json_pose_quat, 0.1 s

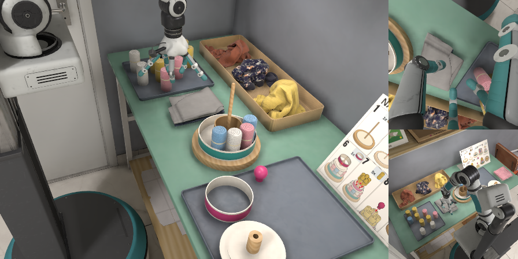R 486 55 934, 1 -1 -100, 49 87 -1, 60, tips 0 -38 146, 113 -37 129, 22 30 146, -22 31 146, -111 -36 131. Base. Camera 91 -933 1574, 34 69 -65, 91 -42 3
{"arm": {"position": [0.486, 0.055, 0.934], "rotation": [0.005, 0.255, 0.967, -0.005], "gripper": 0.060, "thumb": [0.000, -0.038, 0.146], "index": [0.113, -0.037, 0.129], "middle": [0.022, 0.030, 0.146], "ring": [-0.022, 0.031, 0.146], "little": [-0.111, -0.036, 0.131]}, "base": [0.000, 0.000, 0.000]}

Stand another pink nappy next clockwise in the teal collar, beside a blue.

{"arm": {"position": [0.493, 0.108, 0.933], "rotation": [0.001, 0.248, 0.969, 0.000], "gripper": 0.059, "index": [0.113, -0.037, 0.130], "middle": [0.023, 0.031, 0.146], "little": [-0.113, -0.037, 0.129]}}
